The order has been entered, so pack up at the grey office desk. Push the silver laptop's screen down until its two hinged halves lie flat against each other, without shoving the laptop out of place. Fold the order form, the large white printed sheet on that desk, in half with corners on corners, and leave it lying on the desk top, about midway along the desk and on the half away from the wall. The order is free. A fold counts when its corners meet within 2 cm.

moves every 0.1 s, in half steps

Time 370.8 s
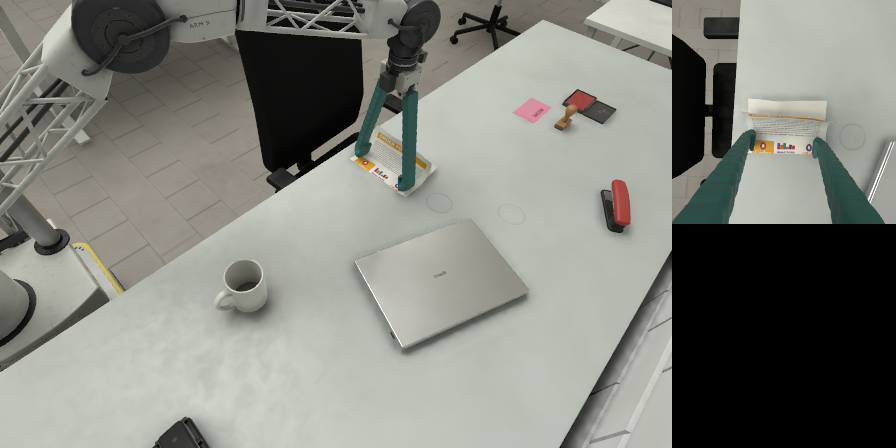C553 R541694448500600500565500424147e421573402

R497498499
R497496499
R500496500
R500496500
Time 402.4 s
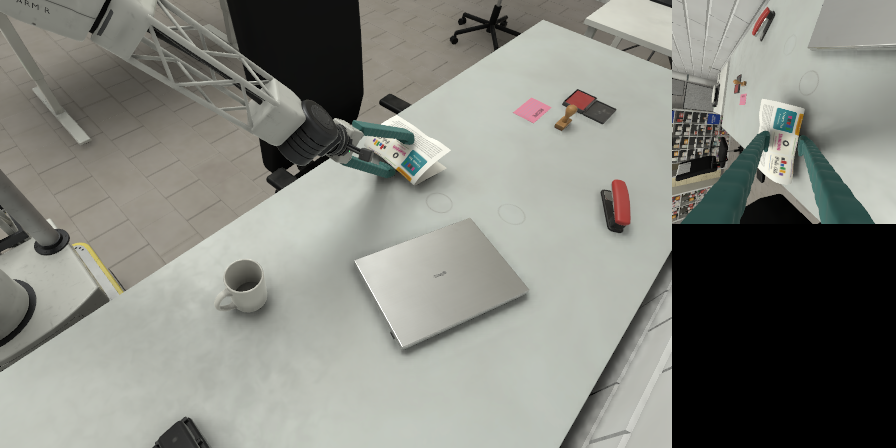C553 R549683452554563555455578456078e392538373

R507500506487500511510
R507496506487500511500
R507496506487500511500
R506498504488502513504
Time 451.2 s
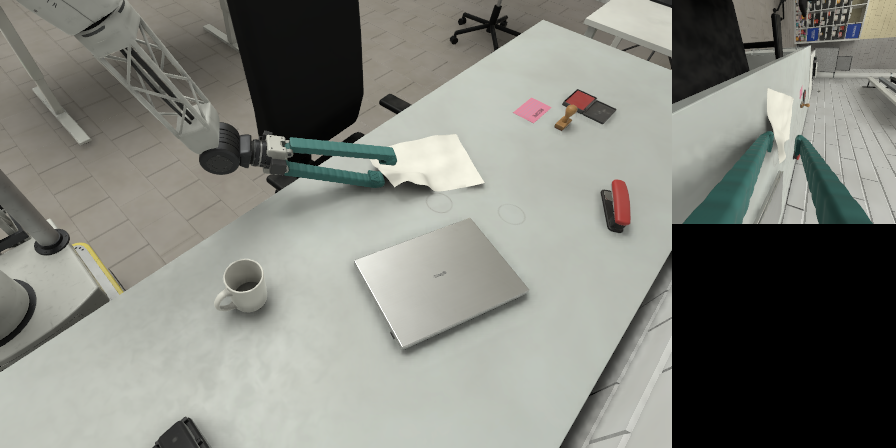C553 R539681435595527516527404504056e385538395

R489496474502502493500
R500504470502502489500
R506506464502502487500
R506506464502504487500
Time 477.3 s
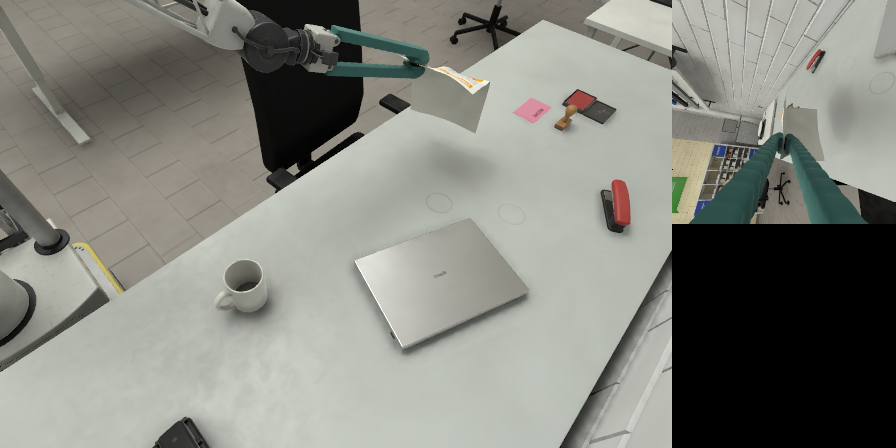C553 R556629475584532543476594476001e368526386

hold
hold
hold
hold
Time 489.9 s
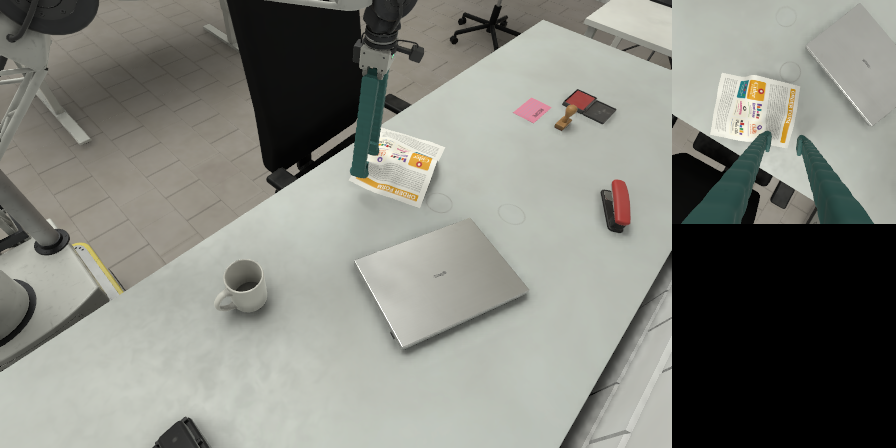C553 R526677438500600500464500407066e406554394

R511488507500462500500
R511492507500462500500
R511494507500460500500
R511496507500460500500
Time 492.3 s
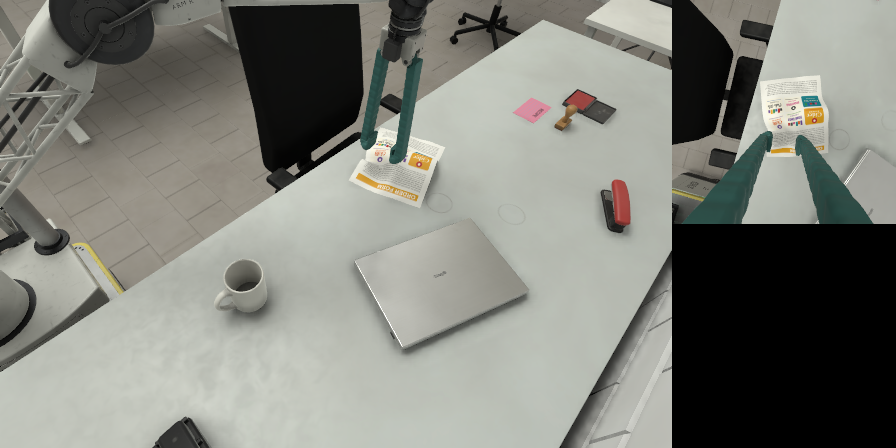C553 R538673445499600500581501441060e417568399

R508500505499470498500
R511500507500462500500
R511500507500462500500
R512500509502460499500
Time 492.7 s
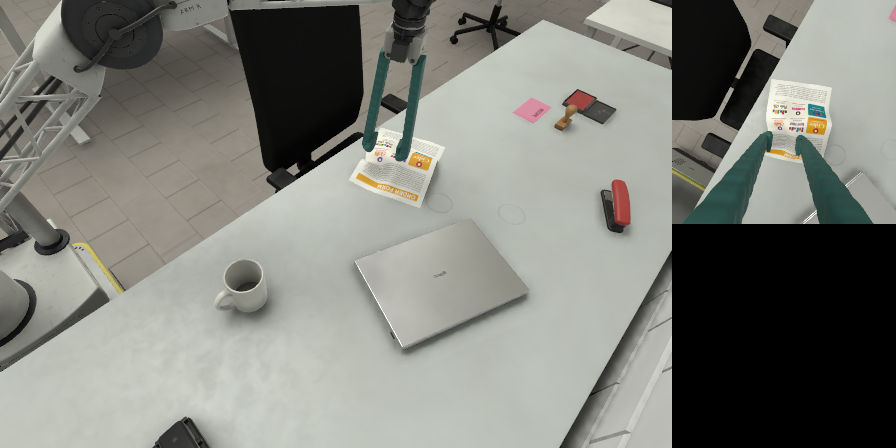C553 R540674446500600500592500462060e419570401

R512498509502460499500
R511504507500462500500
R511504507500462500500
R511504507500462500500
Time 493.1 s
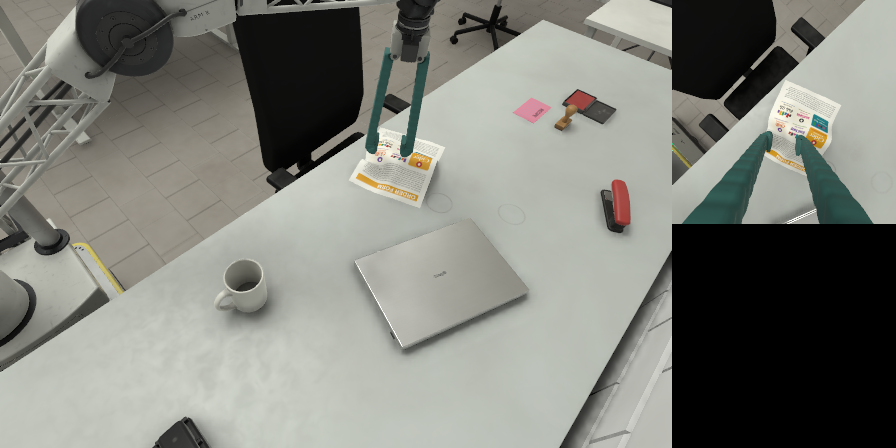C553 R542674448500600500599500489060e422574402

R511502507500462500500
R509502507500462500500
R510504505500462500500
R511506507500462500500
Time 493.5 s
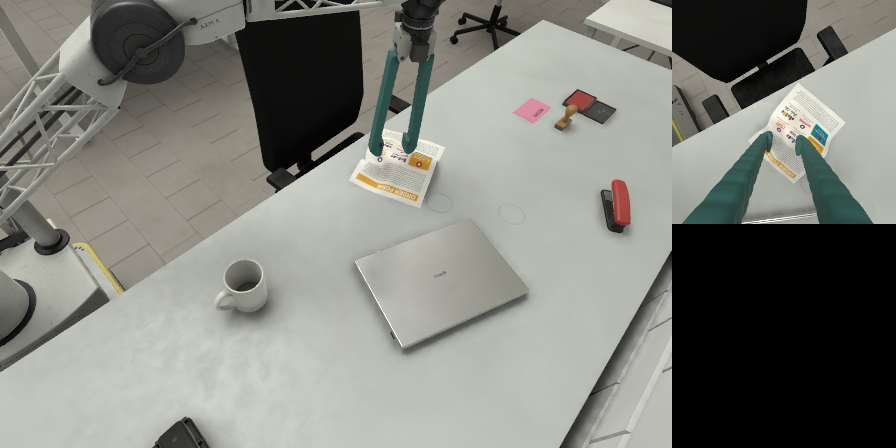C553 R545675449499600500598501520060e425578403

R511504507501460497500
R511502507501460497500
R511502507500462500500
R512506509500462500500
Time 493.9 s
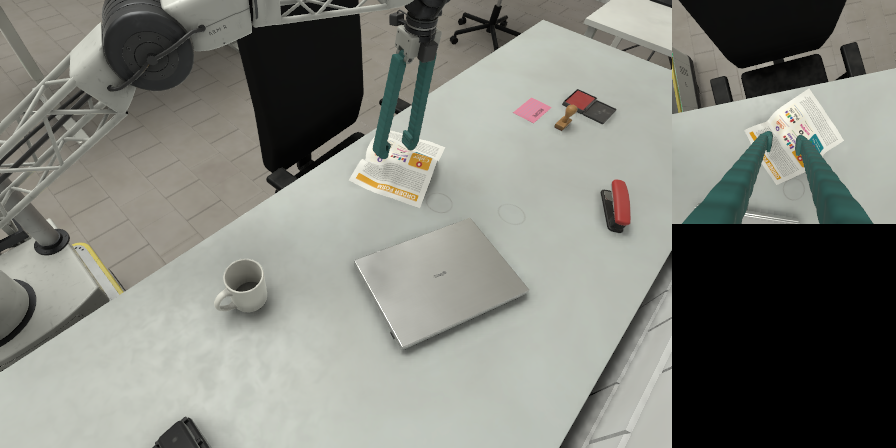C553 R547676451500600500588500547060e427582404

R509504507500462500500
R508500505500462500500
R513504506500462500500
R511506507500462500500
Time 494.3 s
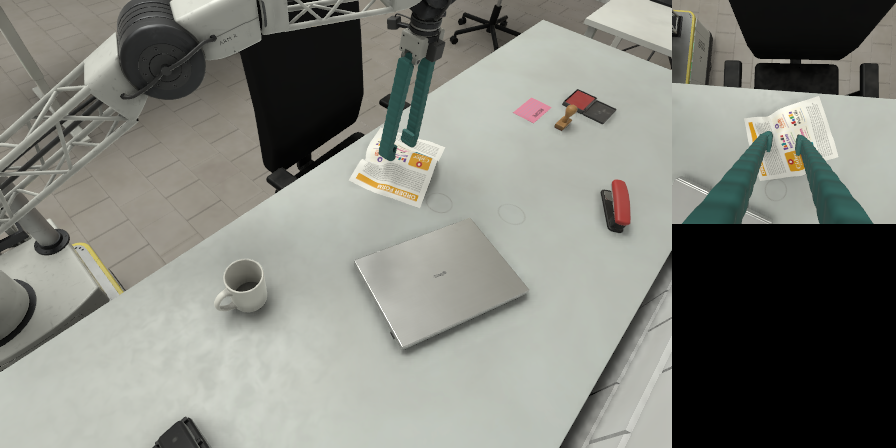C553 R549677452500600500572500570060e430587406

R511504507502462499500
R511504507502462499500
R510502505500462500500
R508504505500468500500
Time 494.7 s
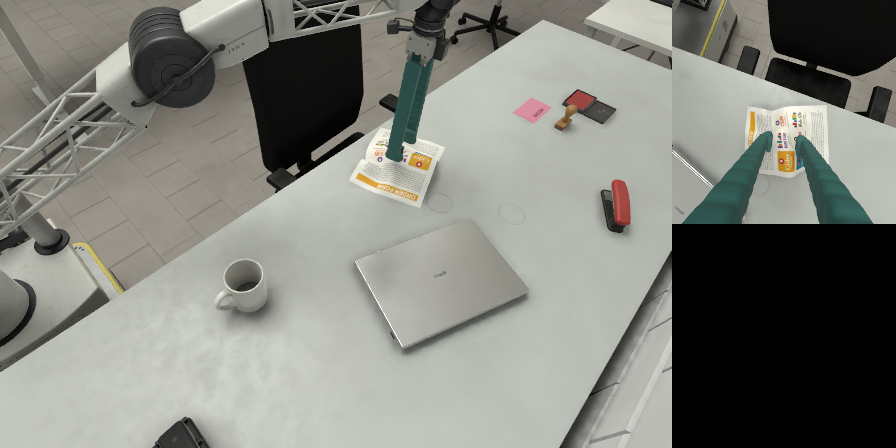C553 R551678453500600500553500585060e433592407

R506502504500476500500
R503498503500486500500
R503500501500492500500
R500502500500496500500
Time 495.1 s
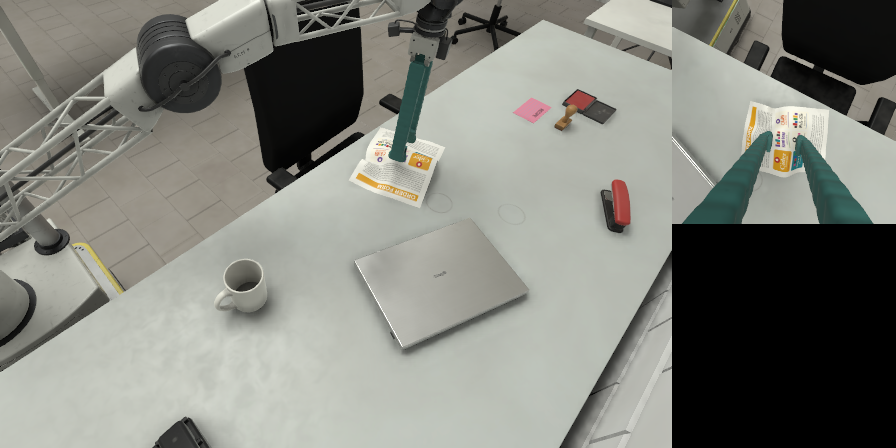C553 R553678454499600500541500591060e435595408

hold
hold
R501506504
R502514506
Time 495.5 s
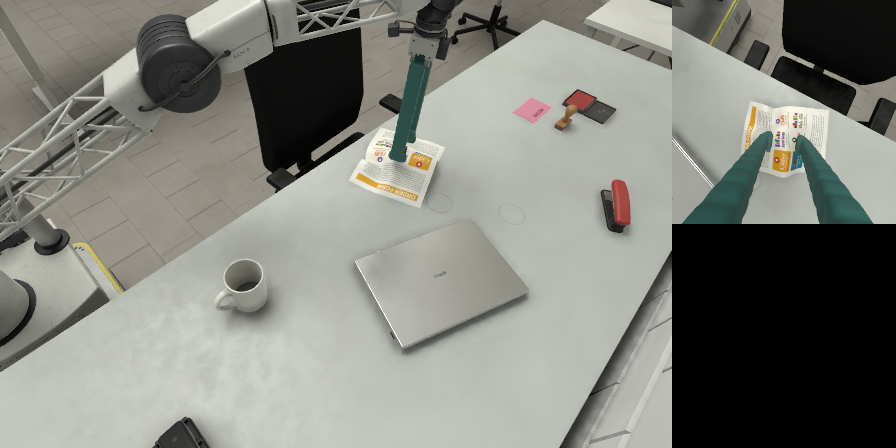C553 R553679455500600500541500591060e435595408

R502520506
R501520504
R501524502
R500526500
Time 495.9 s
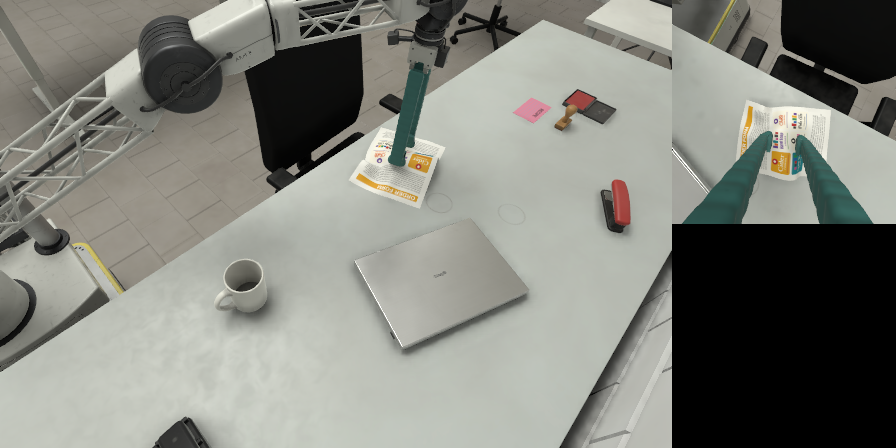C553 R553684455499600500541500591060e435596409

R500526500
R500526500
R500526500
R500524500
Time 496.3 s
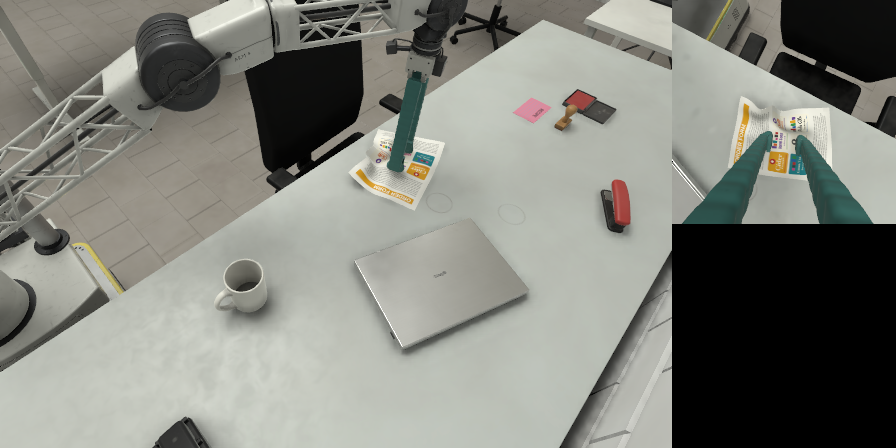C553 R553689456499600500541500591060e434595409

R500514500
hold
hold
hold
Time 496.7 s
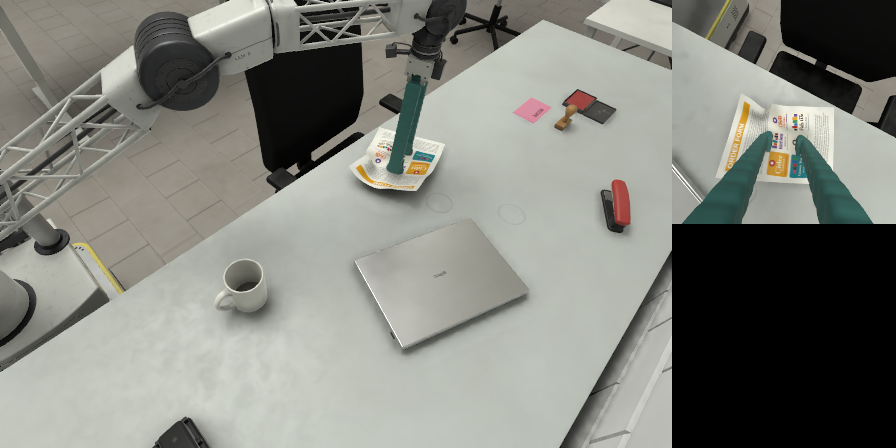C553 R553691456499600500541500591060e434594408

hold
R500500500
R500504500
R500506500
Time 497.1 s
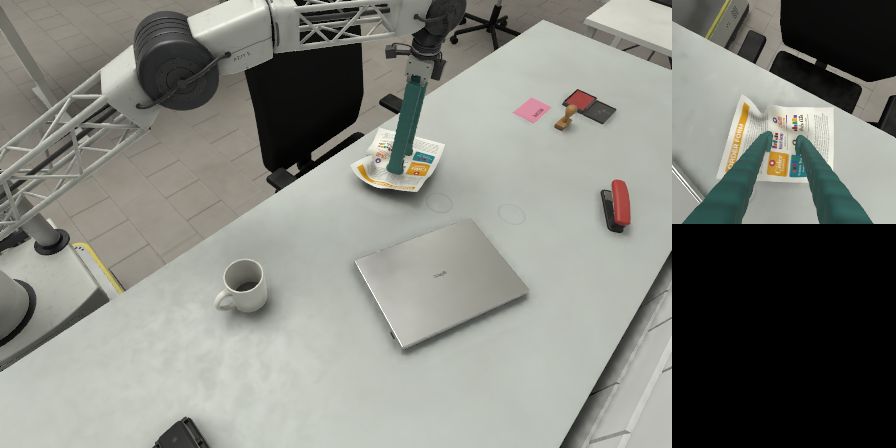C553 R553692456499600500541500591060e434594408

R499506498
R500498500
R500498500
hold
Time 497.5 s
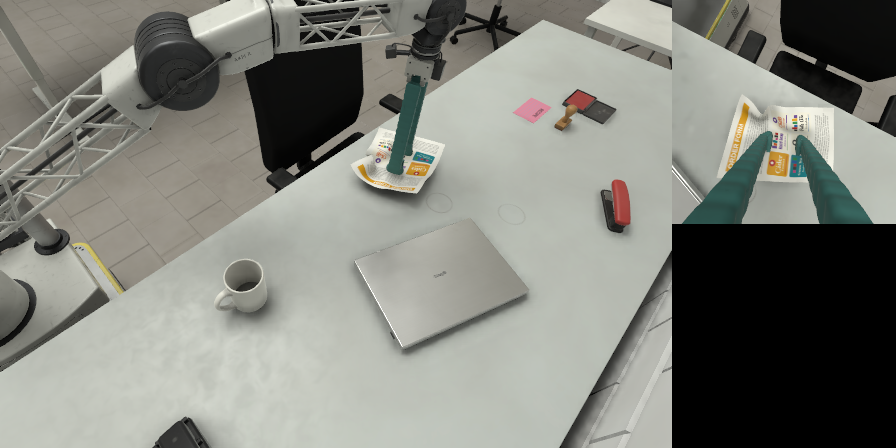C553 R553692456499600500541500591060e434594408

hold
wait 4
R500502500
R500504500
R500504500500500500493
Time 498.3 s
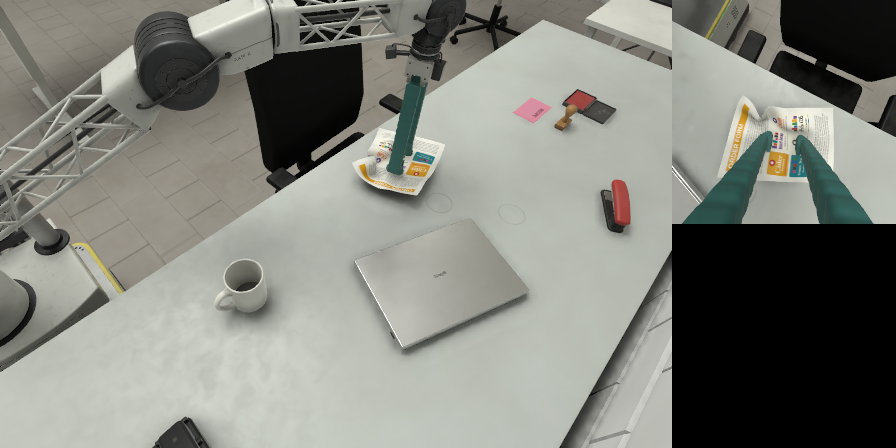C553 R553692456499600500541500591060e434594408

hold
hold
R499504498502500499504
hold
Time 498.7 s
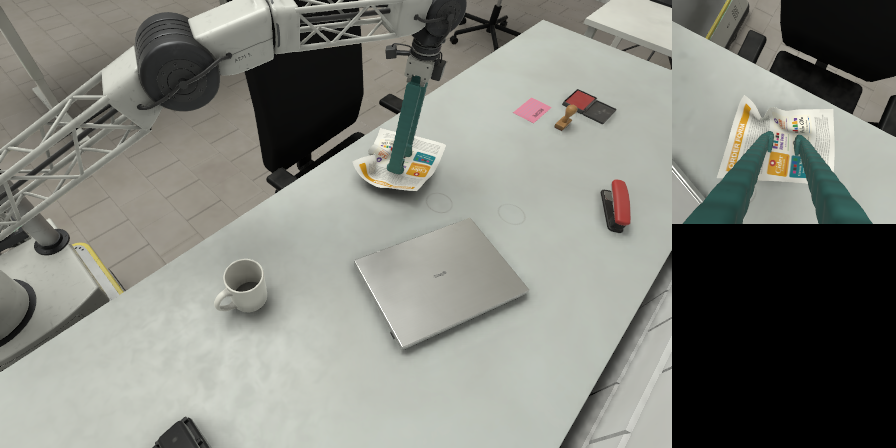C553 R553692456499600500541500591054e434594408

R500506500
R500506500499500498494
R500504500
hold
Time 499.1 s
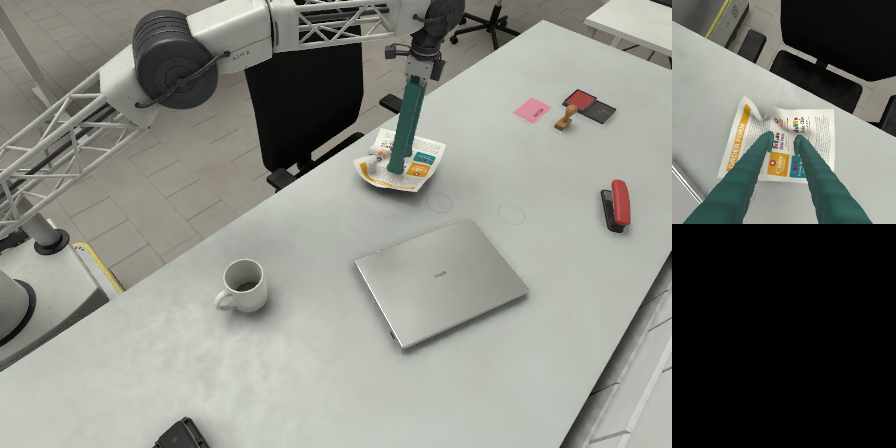C553 R553692456500600500541500591054e434594409

hold
hold
hold
R498506501500500500492
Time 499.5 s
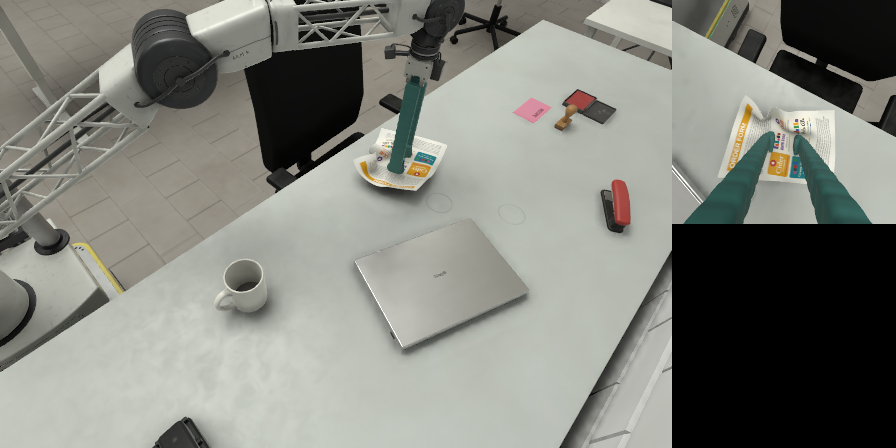C553 R553692455500600500541500591048e433593408

hold
R500504500
hold
R500504500502500499493
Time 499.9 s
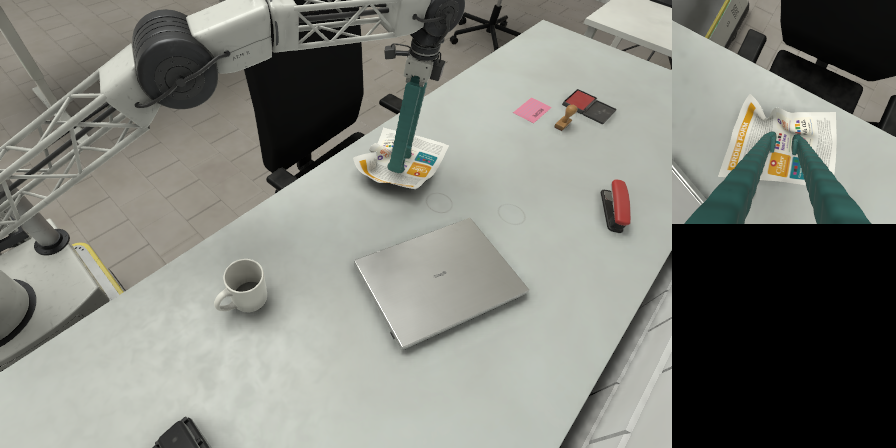C553 R553692456500600500541500591041e434594409

hold
hold
R500506500
hold
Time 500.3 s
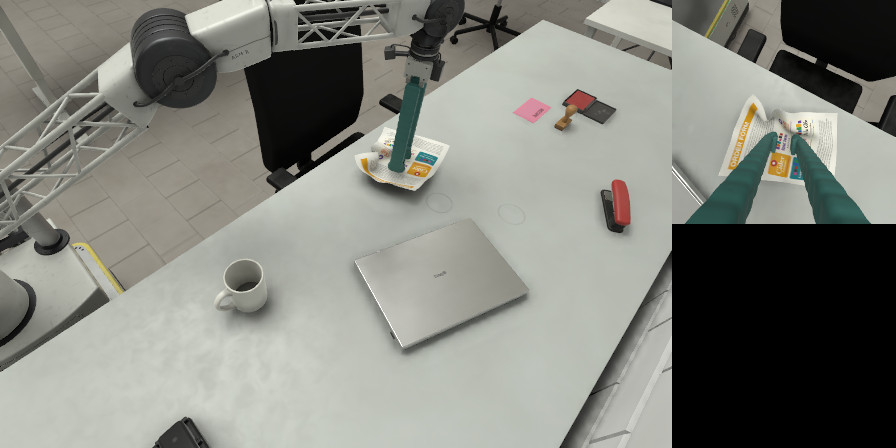C553 R553692455500600500541500591035e433593408

R500504500
hold
hold
hold
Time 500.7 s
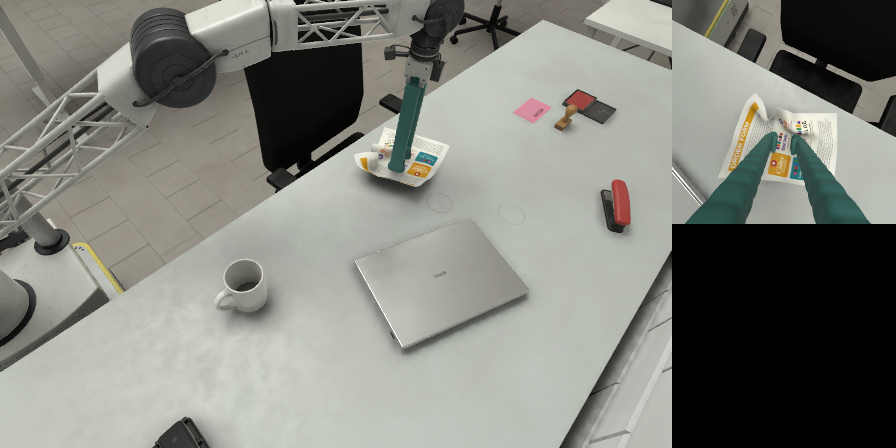C553 R553692456500600500541500591034e433593408

hold
R500496500500500500505
R500488500500500500525
R500480500
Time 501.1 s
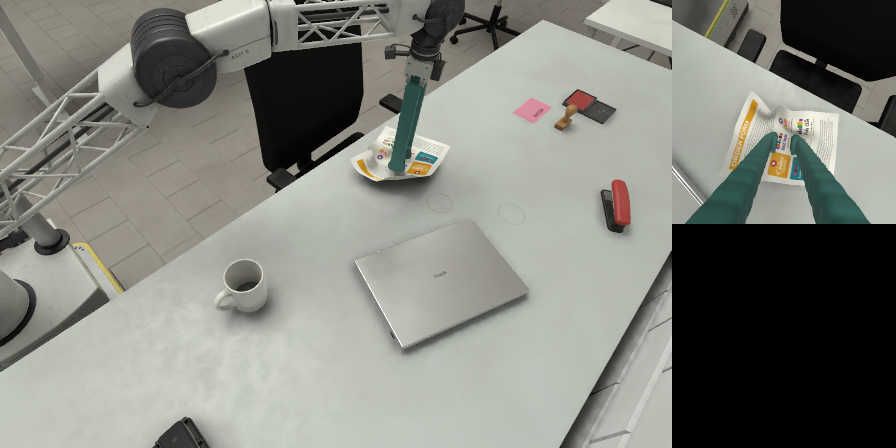C553 R553692456500600500541499591034e433593408

R497476499
R497468499
R500460500
R500456500
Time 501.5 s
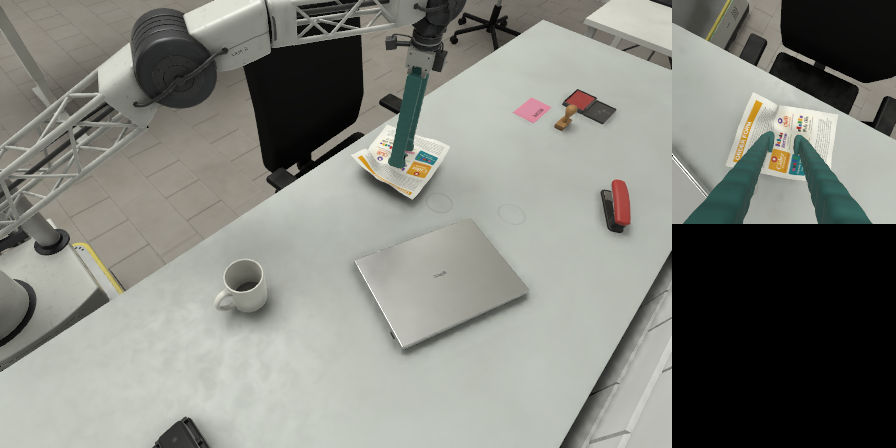C553 R553685456500600501541499591056e433593408

R500458500
R499460498
R499468498
R497482499
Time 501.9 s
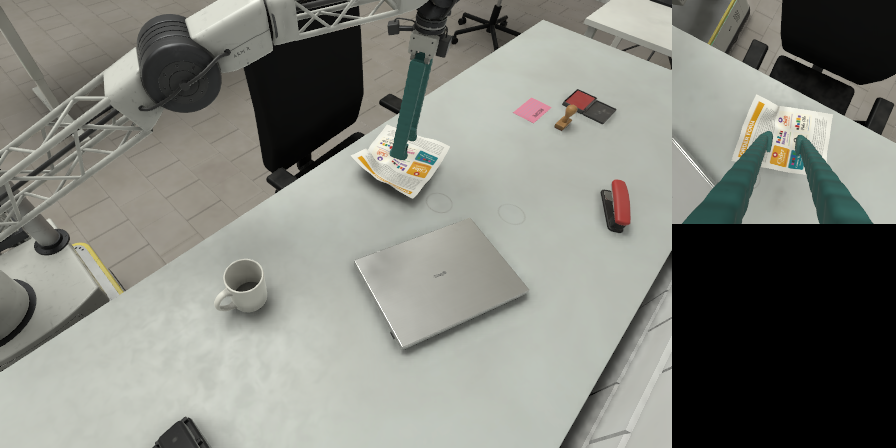C553 R553677455501600501541499591060e435596409

hold
hold
hold
R500498500
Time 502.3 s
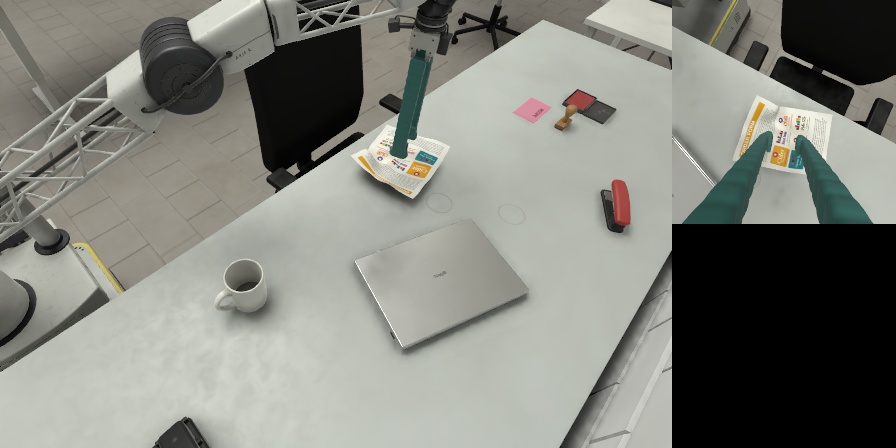C553 R553676456500600500541500591060e435597409

hold
hold
R499498498500534500500
R499498498500570500500
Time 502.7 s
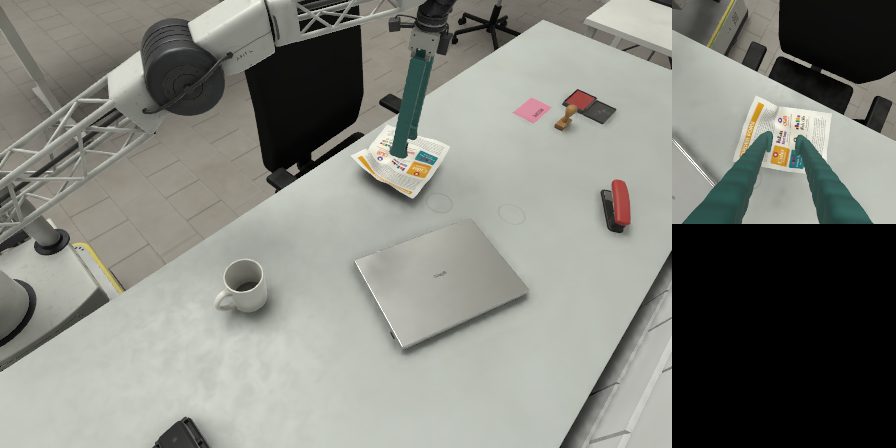C553 R553676456500600500549500587060e436597409

R500498500500586500500
R500498500501586502500
R498500501501586502500
R497500499500586500500
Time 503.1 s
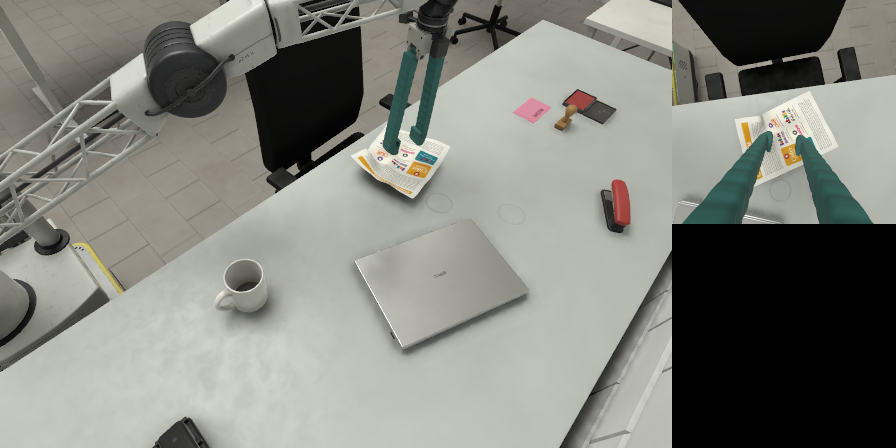C553 R553676456500600501587500550060e436598409

R497498499498586501500
R499498498498586501500
R500502500501586502500
R497496499500586500500
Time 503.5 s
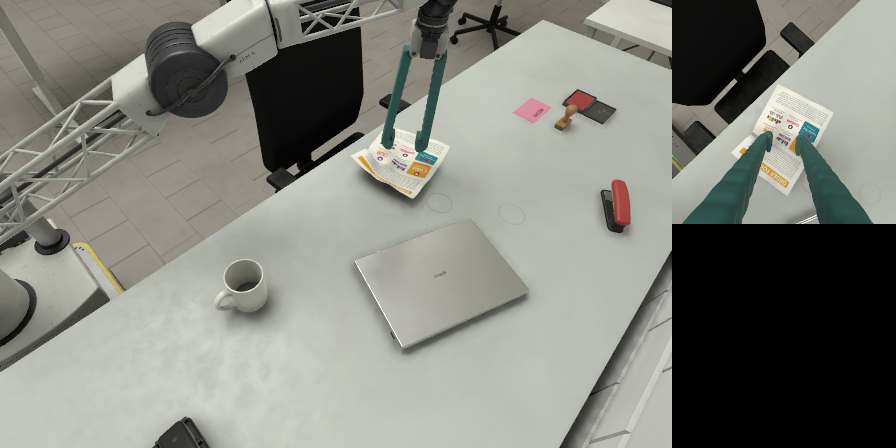C553 R553677456500600500599500490060e436599409

R499498496500566500500
R501500502500532500500
hold
hold
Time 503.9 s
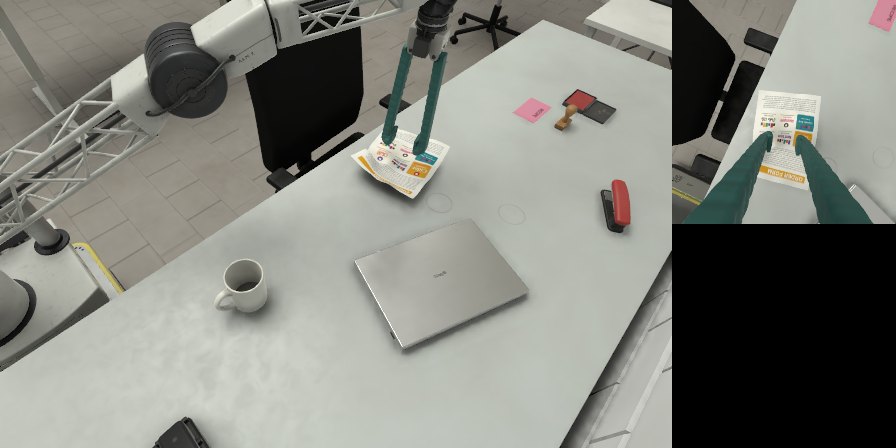C553 R553676456500600500589500454060e437599409

R497498499500504500500
R497500499500534500500
R499498498500566500500
R500498500500582500500
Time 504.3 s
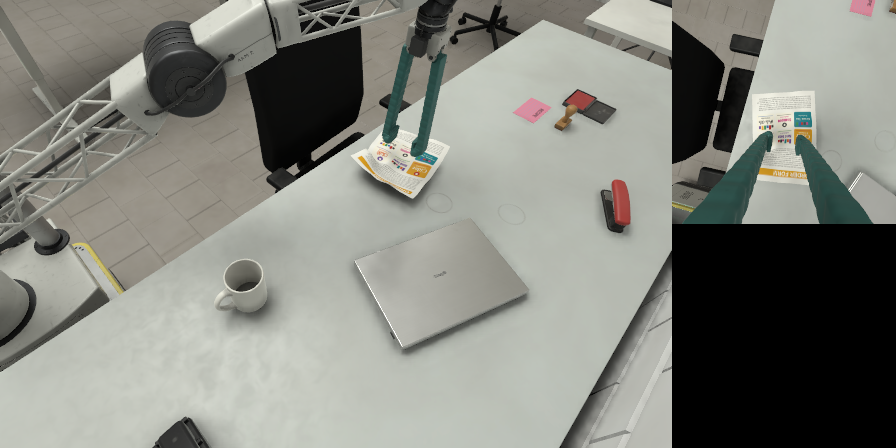C553 R553676456500600500575500434060e436599409

R500498500500586500500
R498498501500586500500
R499500498500586500500
R499498498500586500500
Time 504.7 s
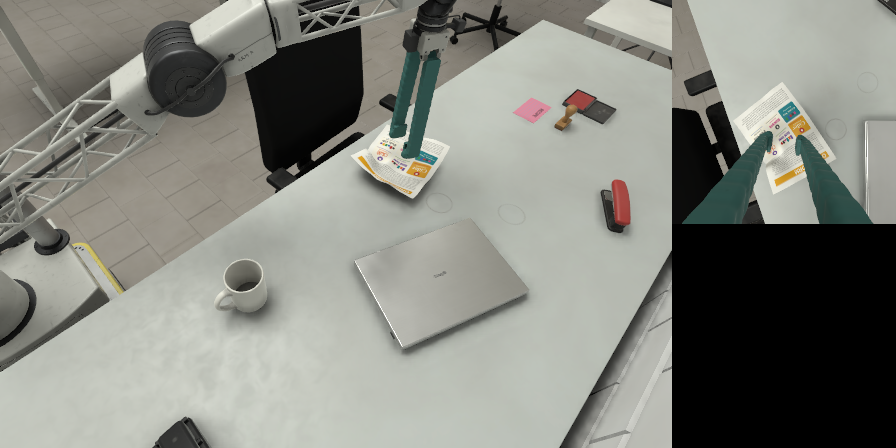C553 R553676456500600500523500403060e436598409

R499498498500586500500
R498498501500586500500
R498500501500586500500
R503512501500566500500
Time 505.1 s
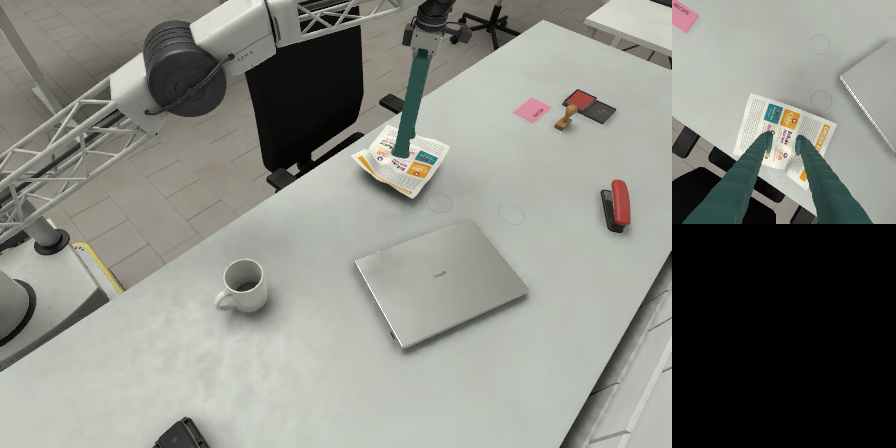C553 R553676456500600500462500408060e436598410

R507530502
R510542505500508500500
R510542505
R508538504
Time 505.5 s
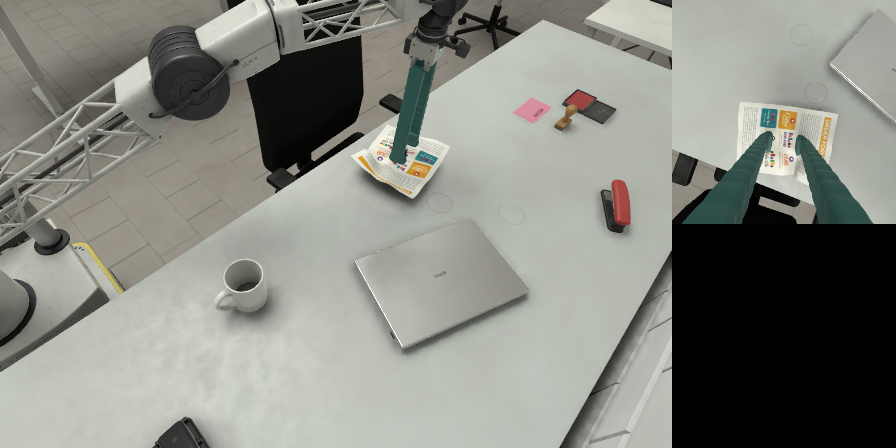C553 R555684456500600500449499414060e437601410

R504532501
R502524499
R500524500
R500516500
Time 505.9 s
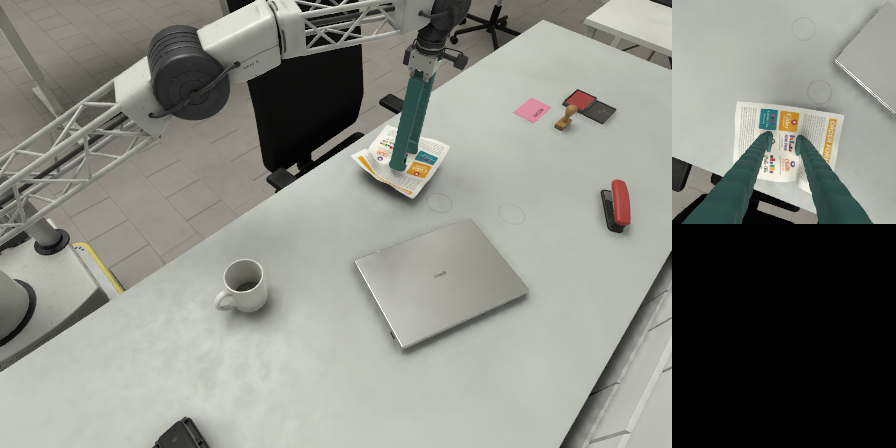C553 R556690457500600500449499414060e437600410

R500508500
hold
hold
hold
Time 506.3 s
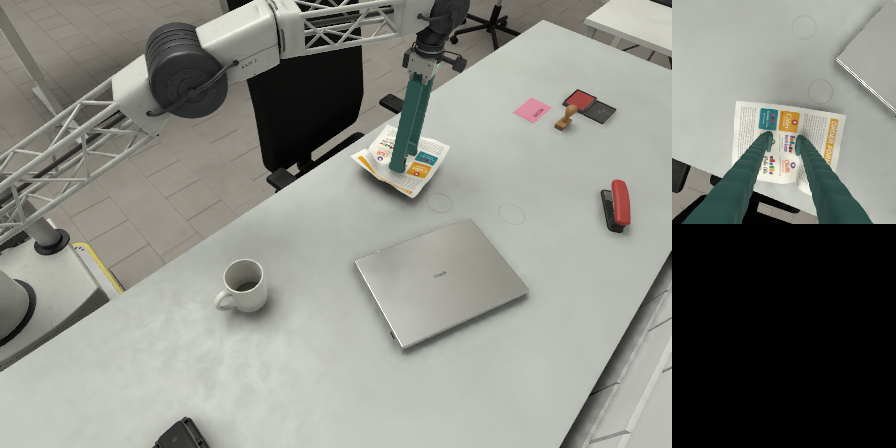C553 R556691457500600500449500414060e437599410

hold
hold
hold
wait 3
R500502500
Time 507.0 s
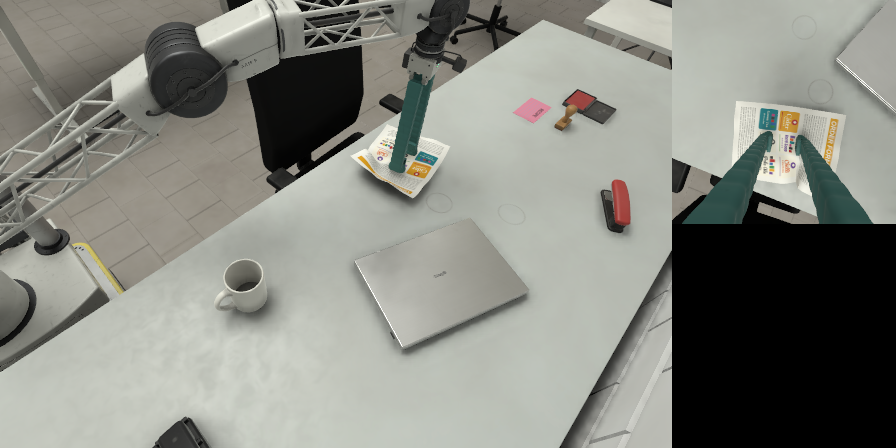C553 R556691457500600500449500414060e436599410

R498508501
R498512501
R499512498
R499510498
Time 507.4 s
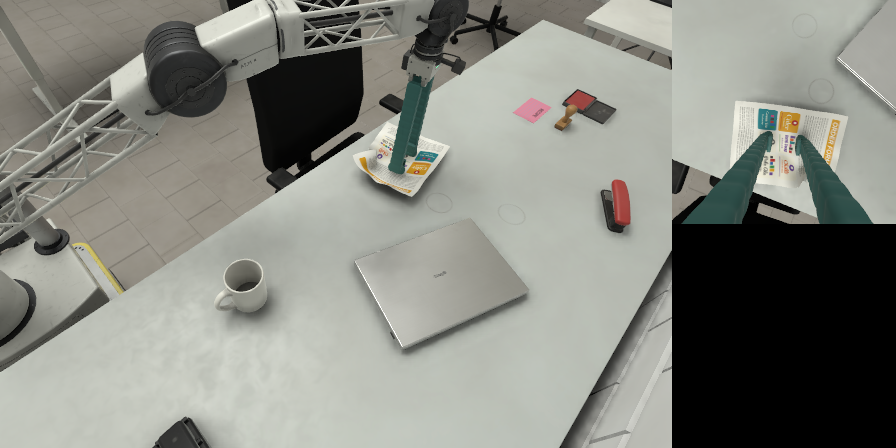C553 R555693457500600500449500414060e436599410

R500512500
R500512500
R499512498501500502496
hold
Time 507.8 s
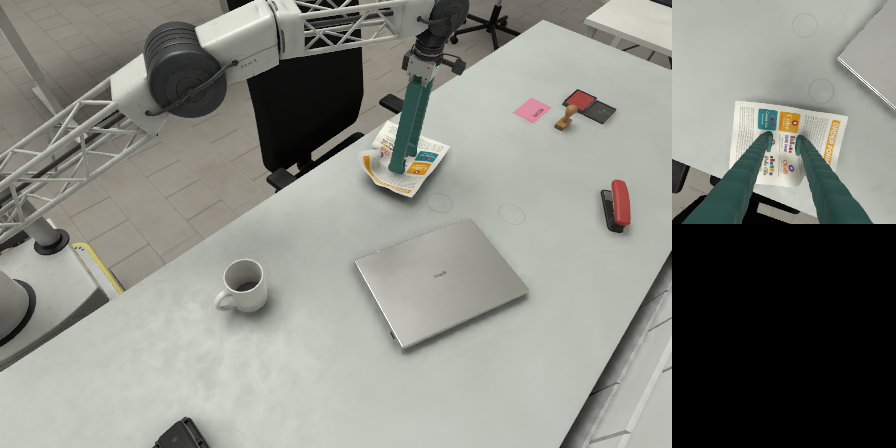C553 R555693457500600500449500414060e436599410

hold
hold
R500514500500500500494
hold
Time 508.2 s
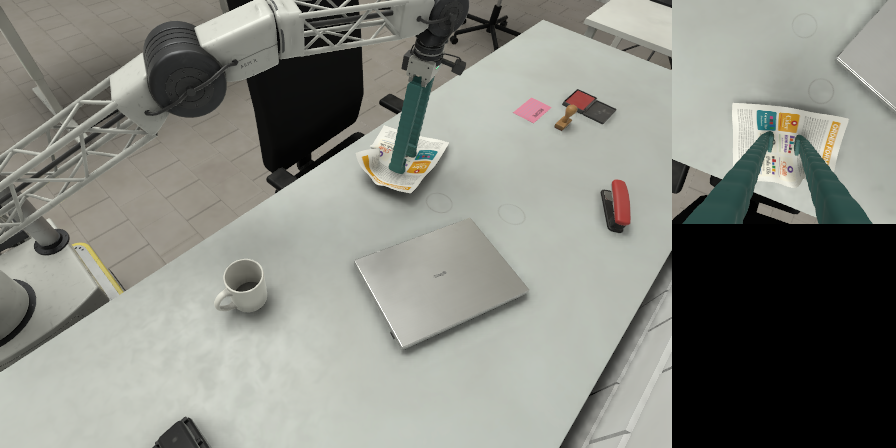C553 R555693457500600500449500414054e436599410

R500512500500500500494
hold
R500514500500500500494
hold
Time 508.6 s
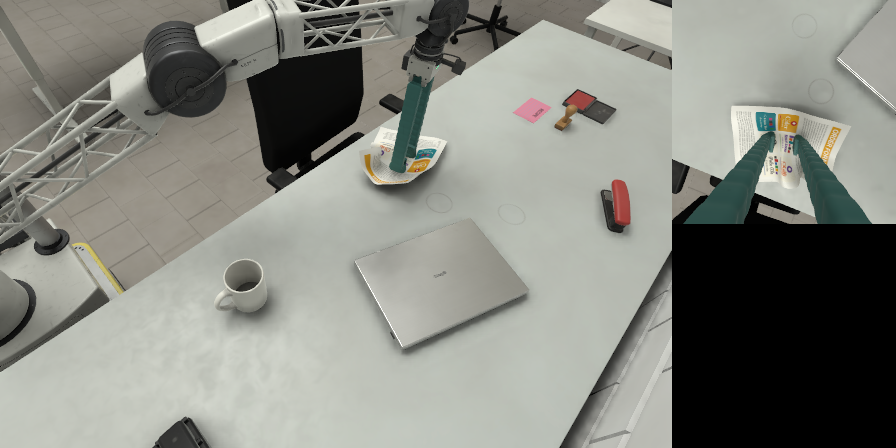C553 R556692457500600500449500414046e436599410

R500512500
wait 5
R498512501500500500497
R498512501500500500497
R498512501501500502497
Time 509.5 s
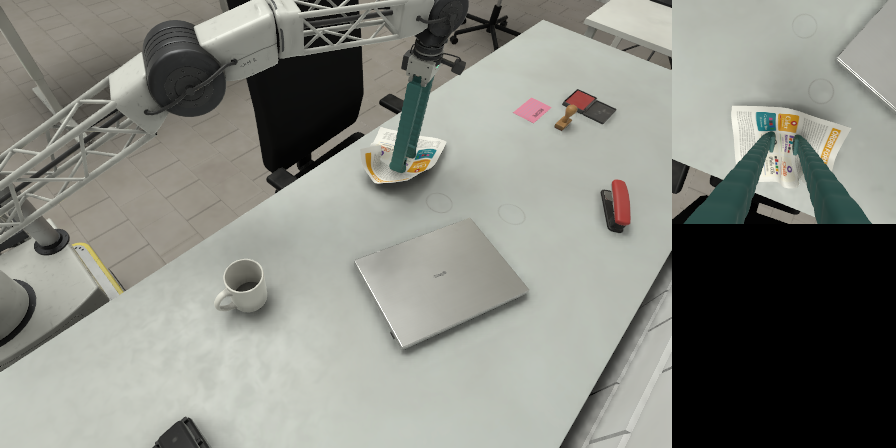C553 R555692457500600500449500414045e436598410

R498510501
hold
R498510501500500500500
R498510501500500500493
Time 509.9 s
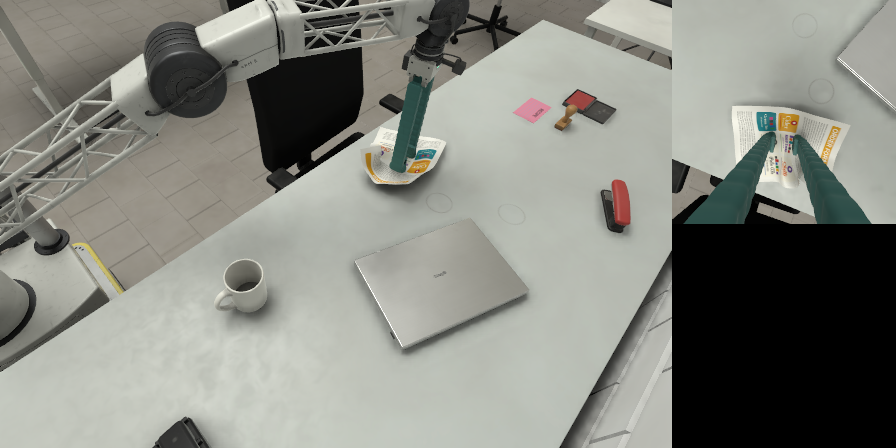C553 R556692457500600500449500414044e436599410

R500510500
hold
hold
R499510498500500500494
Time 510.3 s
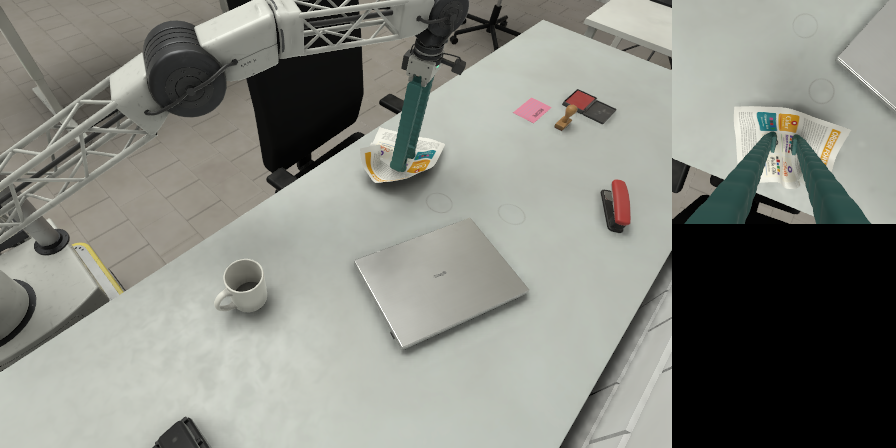C553 R555692457500600500449500414038e436599410

hold
R498510501500500500490
R500510500
R499510498499500503490
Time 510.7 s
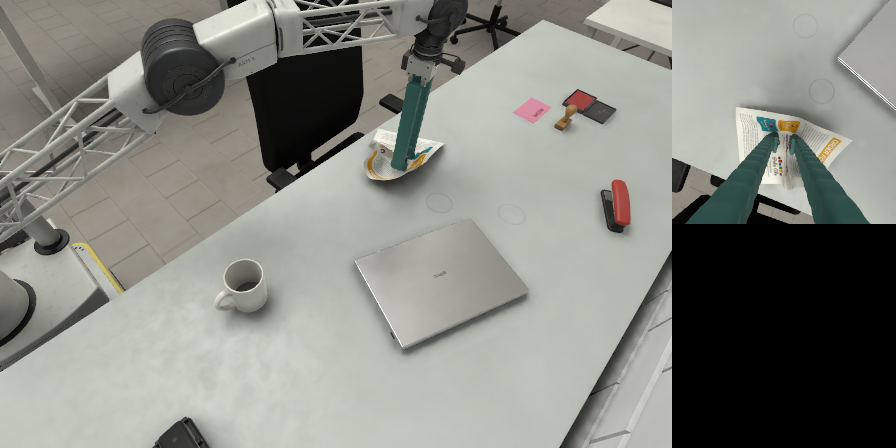C553 R556692457501600500450501414028e436598409

hold
R497512499
hold
R497510499
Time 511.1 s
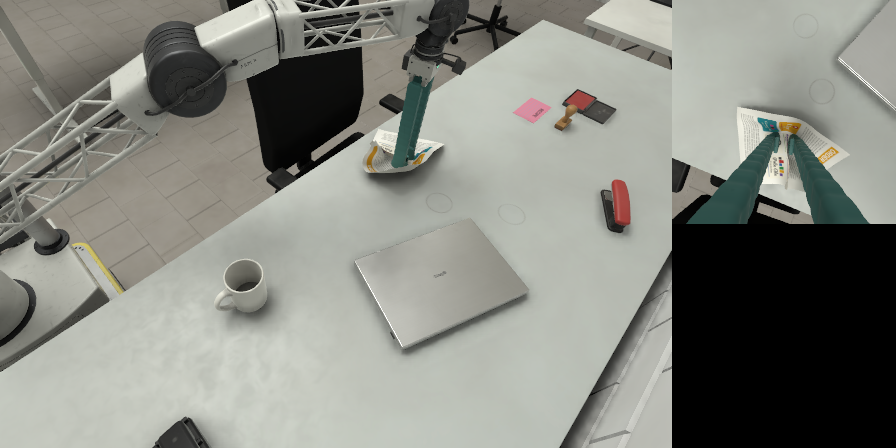C553 R556692457500600500450500414022e436599409

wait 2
R499510498498500501493
R499508498
R497506497
hold
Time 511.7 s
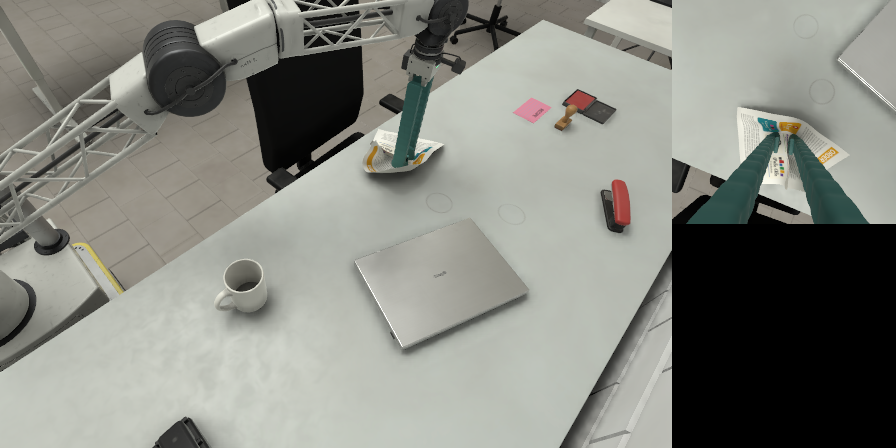C553 R556692457500600500450500414022e436598410

hold
R499506498
R499506498501500502492
hold
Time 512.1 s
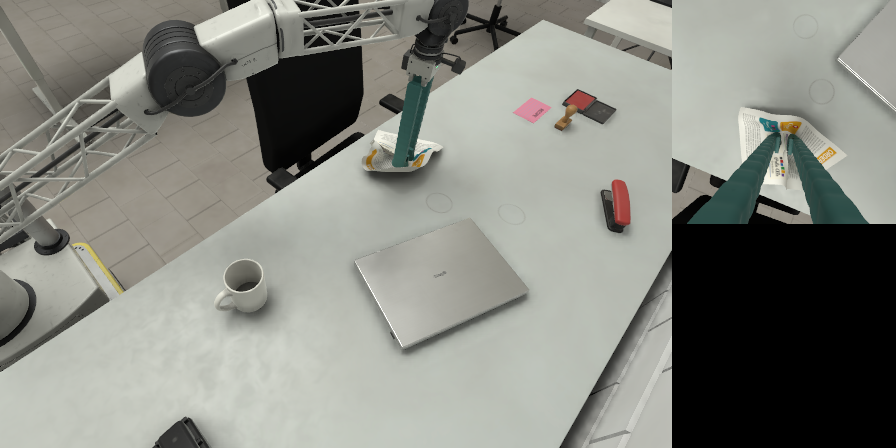C553 R556692457500600500450500414015e436598409

hold
hold
R499504498498502501494
R497504499498502501494
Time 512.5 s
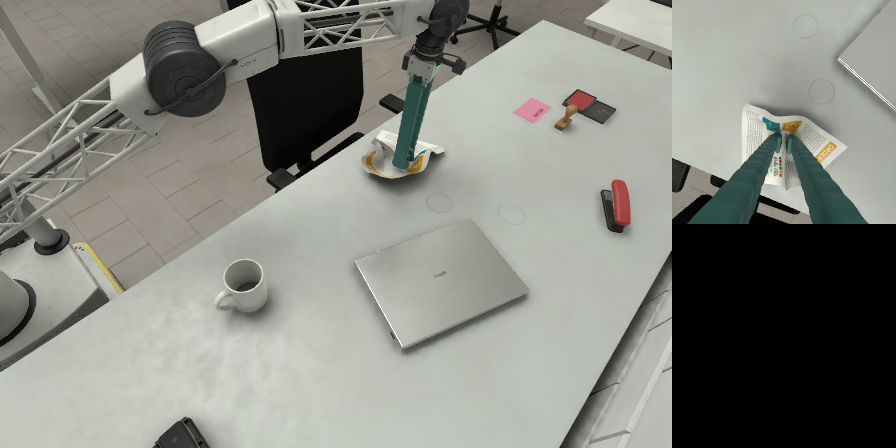C553 R556692457500600500449500414010e436598409

R497506499498500501495
R497506499
R497506499501500502500
R497504499
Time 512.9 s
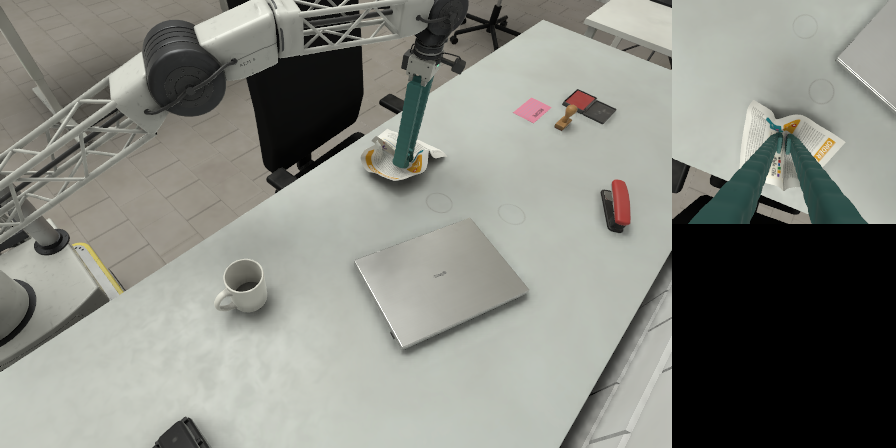C553 R556692457500600500449500414005e436598409

R499504498
R499506498498500501490
hold
hold
